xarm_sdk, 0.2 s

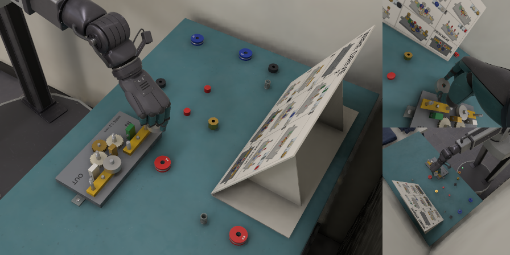R 714 36 92, 0 1 -100, 100 -7 0, 14, tips 15 21 122, 15 68 123, 7 31 74, -8 28 67, -16 30 58. Base. Camera 1211 -422 890, -41 48 -77, 75 66 1
arm.set_servo_cartesian([713.9, 35.7, 91.7, 179.8, -0.5, 85.9])
arm.set_gripper_position(128)
arm.move_thumb(15.3, 20.8, 121.7)
arm.move_index(15.3, 68.3, 122.8)
arm.move_middle(6.9, 31.5, 73.9)
arm.move_ring(-7.9, 28.1, 67.0)
arm.move_little(-16.4, 30.4, 57.9)
base.move(0.0, 0.0, 0.0)

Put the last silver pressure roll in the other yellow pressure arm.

arm.set_servo_cartesian([693.2, -8.8, 91.1, 180.1, 0.0, 81.4])
arm.set_gripper_position(3)
arm.move_thumb(17.1, 38.1, 117.5)
arm.move_index(17.6, 51.4, 119.6)
arm.move_middle(6.9, 31.5, 72.9)
arm.move_ring(-7.9, 28.4, 64.0)
arm.move_little(-16.0, 31.4, 57.6)
base.move(0.0, 0.2, 0.0)
